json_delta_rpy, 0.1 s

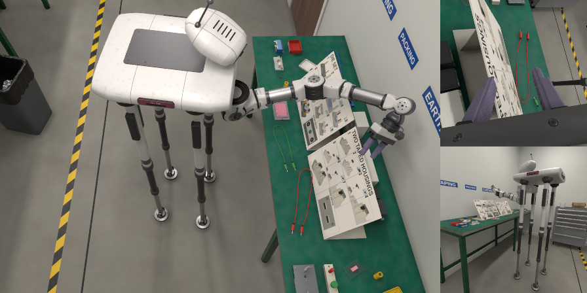R 803 -179 1133, -36 -54 -76, -87 -10 48, 50. Base. Camera 270 -971 2375, -4 51 -86, 99 13 3

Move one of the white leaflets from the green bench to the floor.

{"arm": {"position": {"x": 7.0, "y": 2.4, "z": -7.6}, "rotation": {"roll": -0.2, "pitch": 0.3, "yaw": 0.7}}}
